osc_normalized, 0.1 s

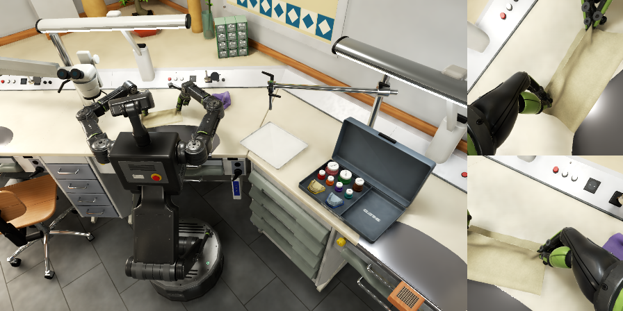R 626 24 43, -28 37 -89, 96 17 -24, 0, tips 18 49 123, 26 54 127, 5 38 119, -10 43 56, -22 42 51. L 569 226 48, -31 4 -95, -94 16 31, 0, tips 14 -41 125, 22 -45 124, 6 -51 127, -10 -43 56, -22 -42 51. Base. Camera -938 -536 1235, 69 10 -71, 8 -99 -6

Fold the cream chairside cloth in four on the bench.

[0.000, 0.000, 0.000, 0.000, 0.000, 0.000, 1.00, 0.000, 0.000, 0.000, 0.000, 0.000, 0.000, 0.000, 0.000, 0.000, 0.000, 0.000, 0.000, 0.000, 0.000, 0.000, 0.000, 0.000, 0.000, 0.000, 0.000, 0.000, 1.00, 0.000, 0.000, 0.000, 0.000, 0.000, 0.000, 0.000, 0.000, 0.000, 0.000, 0.000, 0.000, 0.000, 0.000, 0.000, 0.000, 0.000, 0.000]
